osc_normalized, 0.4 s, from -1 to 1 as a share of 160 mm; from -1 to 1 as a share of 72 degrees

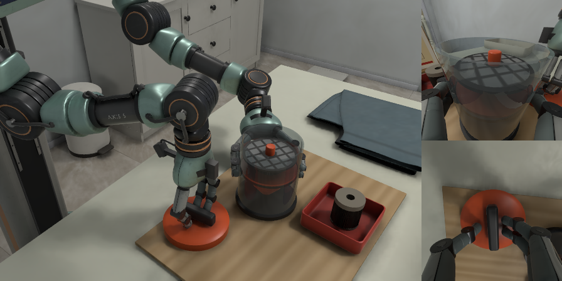R 532 -201 846, 0 0 -100, 22 97 0, 34, tips 0 -26 146, 12 25 147, -12 25 147. L 643 -81 886, 34 -90 -26, -93 -36 0, 111, tips 0 64 146, 12 -64 147, -12 -64 147. Base. Camera 724 -689 1372, -26 78 -57, 95 31 0

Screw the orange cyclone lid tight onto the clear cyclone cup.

[0.000, 0.000, 0.000, 0.000, 0.000, 0.000, 0.67, 0.000, 0.048, 0.000, 0.000, -0.043, 0.000, 0.000, -0.041, 0.000, 0.000, 0.000, 0.000, 0.000, 0.000, 0.000, -0.52, 0.000, 0.000, 0.000, 0.000, 0.000, 0.000, 0.000, 0.000, 0.000, 0.000, 0.000, 0.000]
